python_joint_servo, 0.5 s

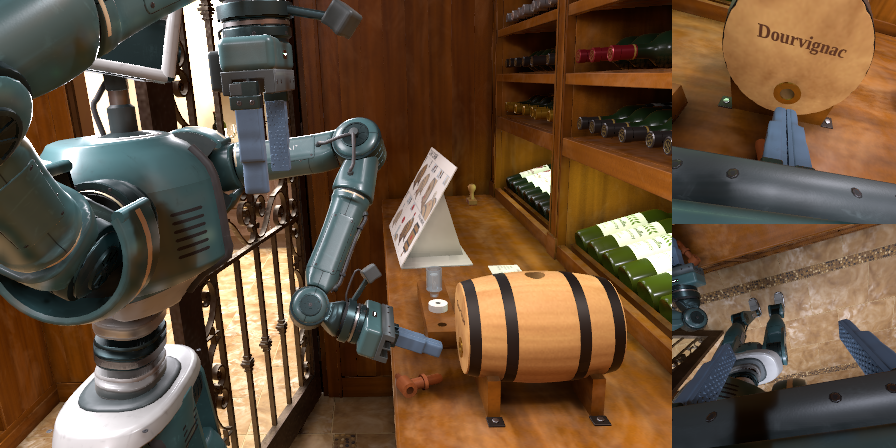R joints 150 56 -102 113 137 -111 62, 286 -238 420, 0 0 -100, 0 -100 0, 110. L joints 100 -2 -139 117 -159 94 -35, 465 29 78, 93 1 -36, 1 -100 0, 0. Torso joints 502. Base. Camera 398 -764 502, -9 96 -26, 100 8 -6
right.servo_j([2.625, 0.979, -1.786, 1.973, 2.390, -1.941, 1.090])
right.gripper.move(0.110)
left.servo_j([1.740, -0.040, -2.429, 2.034, -2.766, 1.635, -0.602])
left.gripper.move(0.000)
torso.move(0.502)
base.move(0.000, 0.000, 0.000)

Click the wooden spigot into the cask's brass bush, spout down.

left.servo_j([1.638, -0.104, -2.324, 1.994, -2.587, 1.792, -0.572])
left.gripper.move(0.066)
